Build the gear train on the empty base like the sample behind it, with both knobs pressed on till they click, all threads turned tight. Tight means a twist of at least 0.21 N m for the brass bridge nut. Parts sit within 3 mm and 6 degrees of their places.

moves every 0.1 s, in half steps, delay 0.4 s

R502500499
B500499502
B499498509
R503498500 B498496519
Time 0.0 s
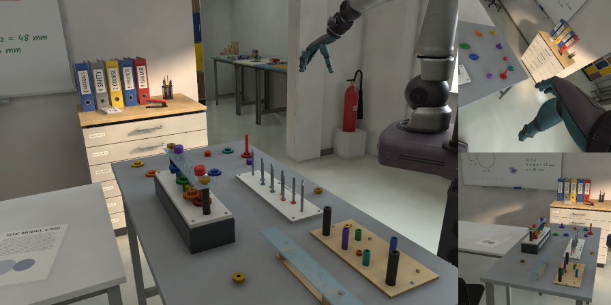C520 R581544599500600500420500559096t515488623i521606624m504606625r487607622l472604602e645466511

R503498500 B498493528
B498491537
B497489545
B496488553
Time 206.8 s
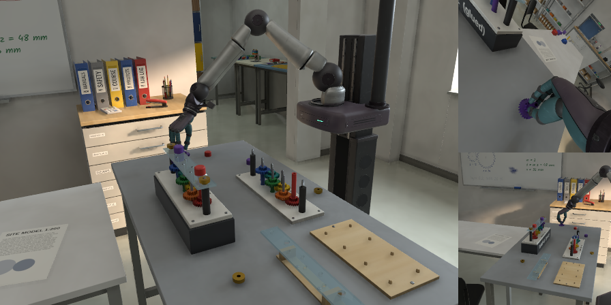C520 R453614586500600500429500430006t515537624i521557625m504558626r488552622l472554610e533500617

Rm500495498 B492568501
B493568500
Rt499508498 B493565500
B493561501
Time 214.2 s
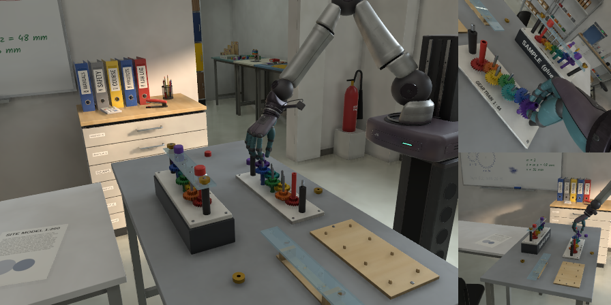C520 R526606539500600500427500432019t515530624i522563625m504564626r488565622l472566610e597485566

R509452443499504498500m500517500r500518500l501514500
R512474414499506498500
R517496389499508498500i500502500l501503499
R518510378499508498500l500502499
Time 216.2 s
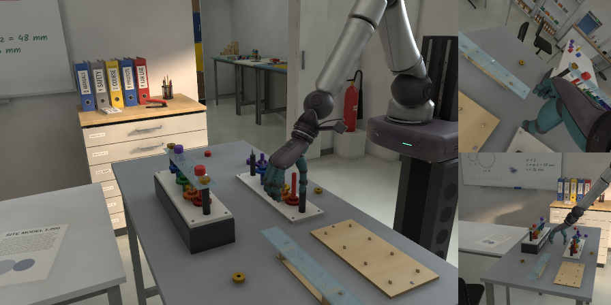C520 R536604454504600495414501449065t515507624i521587625m504587626r488587622l472590609e605484499

R516522379498508501500
R517530389497508500500
R511538420497506500500
R509542451
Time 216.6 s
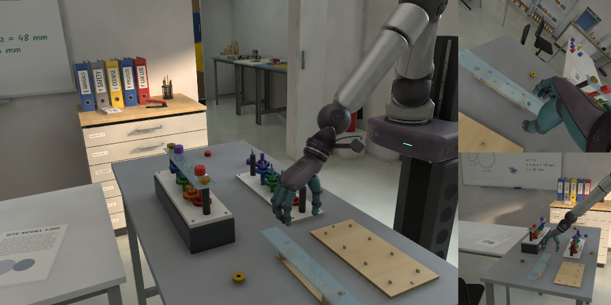C520 R539607430504600494411501454065t515507624i521587625m504587626r488587622l472590609e621498473

R505530481
hold
hold
R500498503500502500500
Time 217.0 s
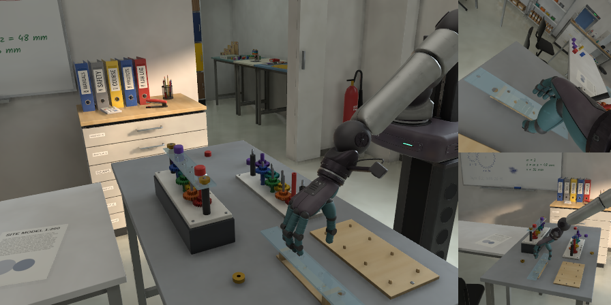C520 R541613412504600493409501458065t515507624i521587625m504587626r488587622l472590609e629512461

hold
hold
hold
hold
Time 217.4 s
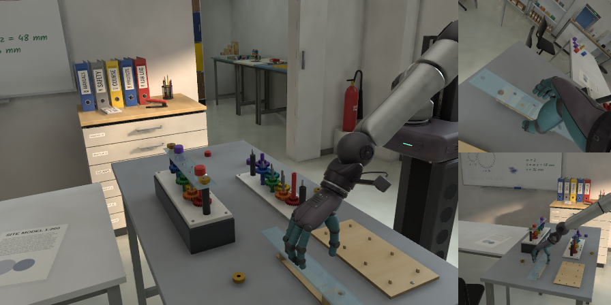C520 R542616410504600492409500458065t515507624i521587625m504587626r488587622l472590609e629514460

hold
R500498506
R498498507
hold
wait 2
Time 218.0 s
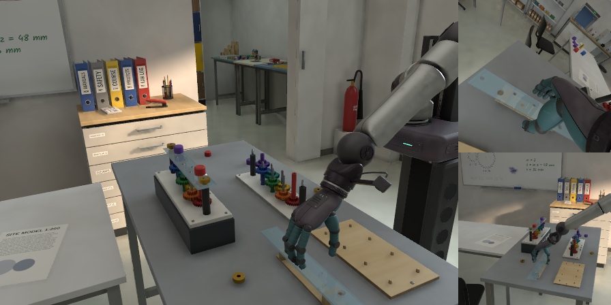C520 R542616410504600493409500459065t515507624i521587625m504587626r488587622l472590609e629515459

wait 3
R495510504
R490522503497500500500e482518494
R488532502e479522494
R493532501t500507500i500494500m500494500r500495500l500493500
R497522503t500513500i500488500m500488500r500489500l500487500
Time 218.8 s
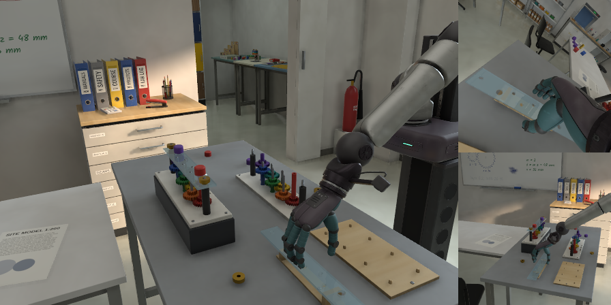C520 R541616410504600493409500459065t515507624i521587625m504587626r488587622l472590609e629514460

R498512504i500488500m500488500r500489500l500488500
Rt500511500i500488500m500488500r500488500l500490500
Rt500501500i500499500m500500499r500495500l500497500
Rt500508499i500499499m500501499r500499499
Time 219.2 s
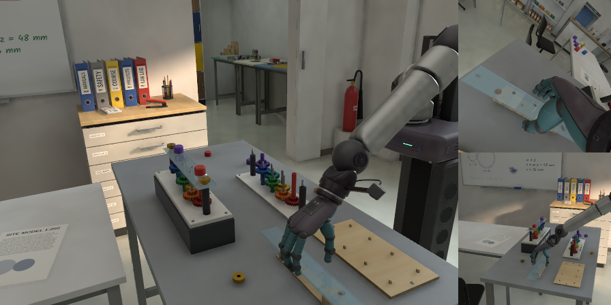C520 R539622410504600492409500459059t515510624i521584625m504584626r488585622l473585609e625518459

Rt501515498i500497499m500501499r500498499
Rt501516497i500495499m501497499r500498499
Rt500515498i500492499m501494499r500499500l500498500
R501496502i500491499r500498500
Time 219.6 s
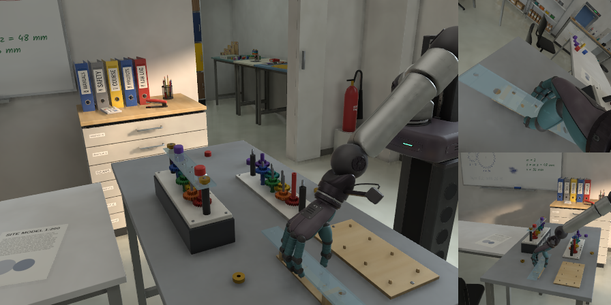C520 R539622410504600492409500459047t515514625i521576626m504576626r487575622l472574609e625518459

R501488502m500494499
R503468503
R501448507i500492499m500495499
R501434526
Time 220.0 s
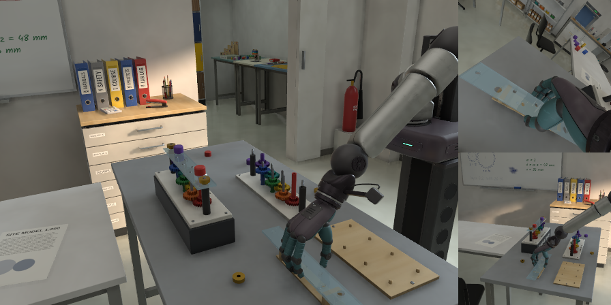C520 R539623410504600492409500459045t516517624i521577625m504577625r487577622l472574609e625518459

R497430549
R496440582
R495454609
R493466626e451410585
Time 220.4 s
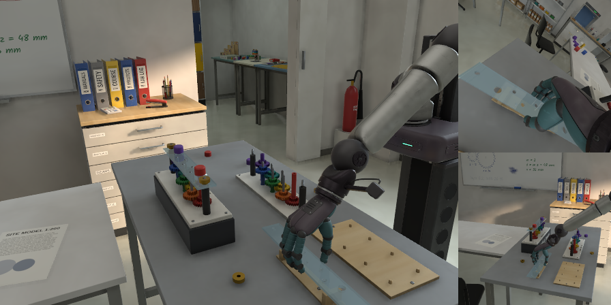C520 R539617411504600491409500459045t516516624i521576625m504576625r487576622l472573609e627513461

R493472631
R494474633
R494476633
R494476633
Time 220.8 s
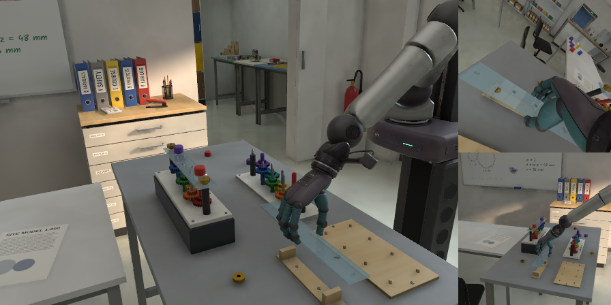C520 R538607425504600491409500459045t516516624i521576625m504576625r487576622l472573609e622497473

R494476633
R495474632
R495474632
R495476632
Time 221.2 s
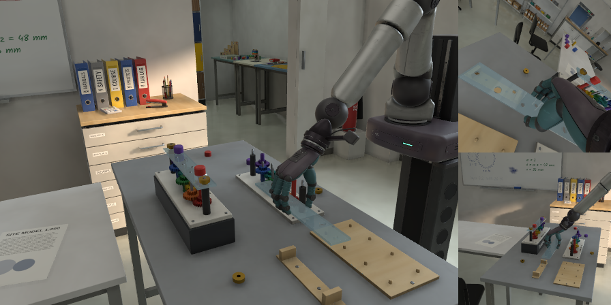C520 R537603449504600491409500459045t516516624i521576625m504576625r487576622l472573609e609483497

R494476633
R492476634500500500500
R492476634
R494480633
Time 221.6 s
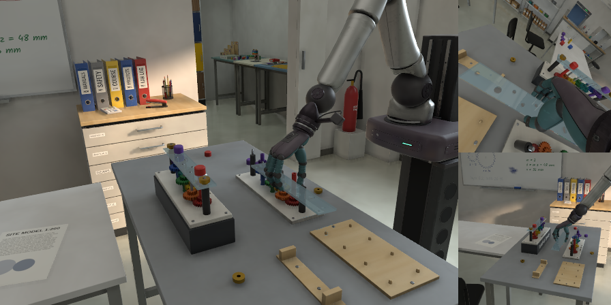C520 R536598472504600492409500459045t516516624i521576625m504576625r487576622l472573609e602477523

R493484629
R494498612
R496514589
R499532555
